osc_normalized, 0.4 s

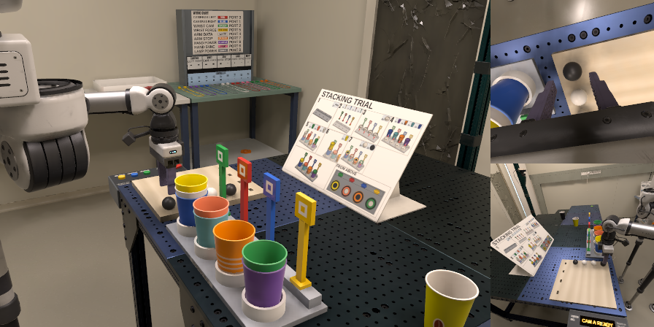R 511 242 83, 0 0 -100, -1 100 0, 52. Base. Camera 214 -676 492, 47 81 -35, 87 -49 1

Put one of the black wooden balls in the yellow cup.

[0.005, 0.004, -0.074, 0.000, 0.000, 0.000, 0.06, 0.000, 0.000, 0.000]
